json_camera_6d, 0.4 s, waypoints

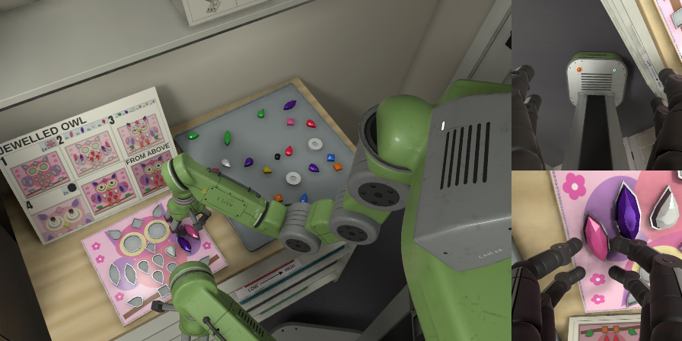R -182 142 1312, -5 54 84, -88 37 -30, 29, tips 18 -23 147, 18 23 147, -18 21 146, -18 -22 147. L -122 344 1067, -5 54 84, 11 -83 54, 126, tips 18 74 147, 18 -74 147, -18 -74 147, -18 74 147. Base. Camera 1224, 5 -54 -84
{"right": {"position": [-0.182, 0.142, 1.312], "rotation": [0.473, 0.754, -0.455, -0.879, 0.373, -0.296], "gripper": 0.029, "thumb": [0.018, -0.023, 0.147], "index": [0.018, 0.023, 0.147], "middle": [-0.018, 0.021, 0.146], "ring": [-0.018, -0.022, 0.147]}, "left": {"position": [-0.122, 0.344, 1.067], "rotation": [-0.993, -0.117, 0.018, 0.108, -0.833, 0.543], "gripper": 0.126, "thumb": [0.018, 0.074, 0.147], "index": [0.018, -0.074, 0.147], "middle": [-0.018, -0.074, 0.147], "ring": [-0.018, 0.074, 0.147]}, "base": [0.000, 0.000, 0.000]}

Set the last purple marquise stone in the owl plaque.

{"right": {"position": [-0.159, 0.106, 1.316], "rotation": [0.469, 0.755, -0.458, -0.881, 0.370, -0.294], "gripper": 0.030, "thumb": [0.018, -0.023, 0.147], "index": [0.018, 0.023, 0.147], "middle": [-0.018, 0.021, 0.146], "ring": [-0.018, -0.021, 0.146]}, "left": {"position": [-0.122, 0.344, 1.067], "rotation": [-0.993, -0.117, 0.017, 0.108, -0.833, 0.542], "gripper": 0.126, "thumb": [0.018, 0.074, 0.147], "index": [0.018, -0.074, 0.147], "middle": [-0.018, -0.074, 0.147], "ring": [-0.018, 0.074, 0.147]}, "base": [0.000, 0.000, -0.001]}
